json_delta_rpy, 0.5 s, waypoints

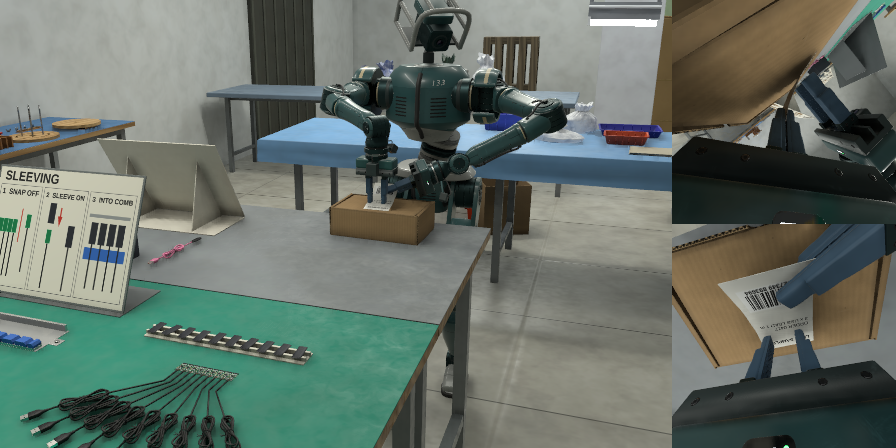R 567 4 913, -1 1 -100, 1 100 1, 30. L 506 26 925, 40 -85 -35, 63 -2 77, 0. Base. Camera 2321 628 1436, -87 -38 -31, -39 92 -2

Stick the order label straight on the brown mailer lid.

{"right": {"position": {"x": 0.2, "y": 0.6, "z": -19.6}, "rotation": {"roll": 0.1, "pitch": -0.1, "yaw": -0.4}}, "left": {"position": {"x": -1.0, "y": -0.8, "z": -0.4}, "rotation": {"roll": 0.2, "pitch": 0.0, "yaw": -0.4}}, "base": {"forward": 0.1, "left": 0.0, "turn_left": 0.0}}
